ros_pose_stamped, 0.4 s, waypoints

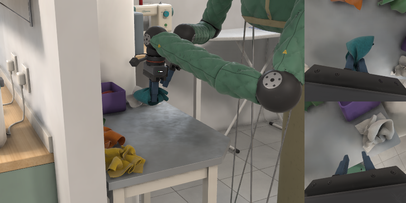R 407 -284 107, 38 -10 -92, -25 -97 0, 40. L 552 -87 115, 8 0 -100, -9 -100 0, 10. Base. Camera 1179 1256 560, -40 -87 -30, -90 43 -2
right_pose: {position: {x: 0.4074, y: -0.2839, z: 0.1069}, orientation: {x: 0.972, y: -0.123, z: 0.200, w: 0.026}}
right_gripper: {position: 0.0398}
left_pose: {position: {x: 0.5517, y: -0.0867, z: 0.1153}, orientation: {x: 0.998, y: -0.046, z: 0.039, w: 0.000}}
left_gripper: {position: 0.0100}
base: {forward: 0.0000, left: 0.0000, turn_left: 0.000}

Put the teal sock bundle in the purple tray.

right_pose: {position: {x: 0.3989, y: -0.2883, z: 0.1013}, orientation: {x: 0.970, y: -0.123, z: 0.207, w: 0.026}}
left_pose: {position: {x: 0.6177, y: -0.2128, z: 0.1559}, orientation: {x: 0.997, y: -0.031, z: 0.069, w: 0.003}}
left_gripper: {position: 0.0054}
